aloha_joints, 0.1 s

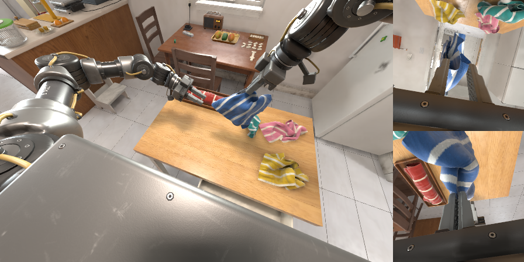R joints 115 16 -96 100 -65 20 91, 520 -12 1218, 9 34 -94, -100 2 -9, 3. L joints 77 54 -91 99 -26 37 59, 531 167 1098, 0 -93 -37, 100 0 0, 28. Torso joints 839. Base. Camera 115 26 1521, 50 20 -84, 37 -93 0
[1.342, 0.946, -1.591, 1.722, -0.450, 0.651, 1.023, 0.26, 2.004, 0.278, -1.675, 1.740, -1.140, 0.342, 1.592, 0.03, 0.839, 0.000, 0.000, 0.000]

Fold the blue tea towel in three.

[1.251, 0.928, -1.560, 1.693, -0.355, 0.680, 1.019, 0.22, 2.005, 0.278, -1.675, 1.741, -1.139, 0.341, 1.592, 0.02, 0.839, 0.000, 0.000, 0.000]
